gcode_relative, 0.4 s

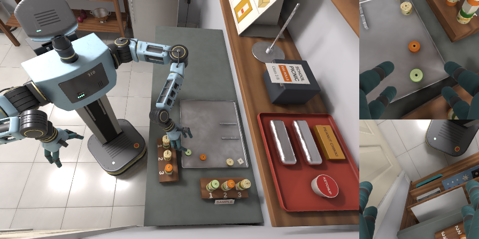R 302 -220 273, 0 0 -100, -39 92 0, 112, tips 19 -66 131, 19 66 131, -19 66 131, -19 -66 131. L 573 210 152, 58 28 -77, 43 -90 0, 61, tips 19 39 131, 19 -39 131, -19 -39 131, -19 39 131. Base. Camera 765 -105 1027, -31 38 -87, 68 73 8

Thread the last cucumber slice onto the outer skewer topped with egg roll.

T2 G91 G1 X27.3 Y18.0 Z-67.3 A-0.3 B0.3 C-6.6 S61.2
